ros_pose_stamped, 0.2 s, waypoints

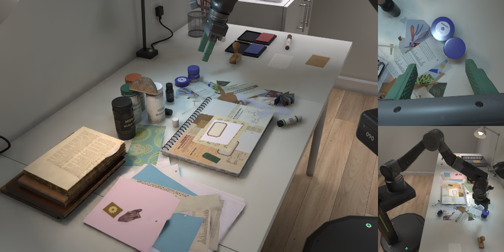R 423 -614 857, 35 -6 -93, -16 -99 0, 69. Camera 796 518 1385, -22 -79 -57, -96 29 -3
pose: {position: {x: 0.4228, y: -0.6136, z: 0.8565}, orientation: {x: 0.980, y: -0.078, z: 0.182, w: 0.017}}
gripper: {position: 0.0694}

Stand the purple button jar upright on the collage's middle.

pose: {position: {x: 0.4291, y: -0.6328, z: 0.8307}, orientation: {x: 0.977, y: -0.098, z: 0.190, w: 0.019}}
